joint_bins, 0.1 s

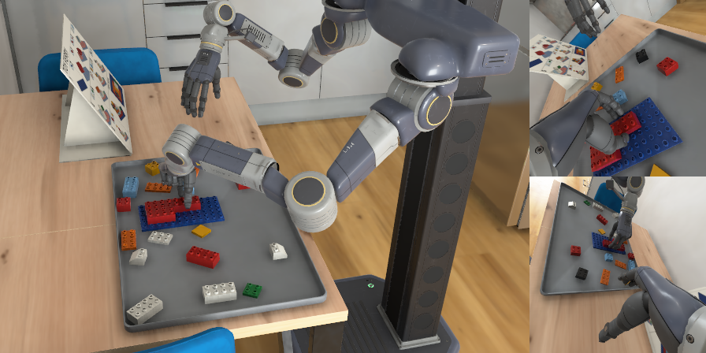R joints 72 51 -53 104 78 -100 -38, 421 -291 141, 0 0 -100, 58 82 0, 96, tips 15 -12 123, 21 106 124, 4 106 125, -13 107 122, -28 104 102. L joints 19 64 -74 66 88 -68 -51, 525 -14 40, 0 0 -100, -2 100 0, 35, tips 15 -21 124, 24 -71 125, 7 -71 125, -10 -43 56, -22 -42 51. Torso joints 499. Base. Camera 663 1242 907, -21 -81 -54, -97 24 2

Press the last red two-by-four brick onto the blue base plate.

128 128 128 128 128 128 128 255 128 128 128 128 128 128 128 128 128 128 128 128 128 128 128 128 129 129 129 128 127 129 103 128 128 128 128 128 128 128 128 128 128 126 130 127 127 127 128 128 128 128
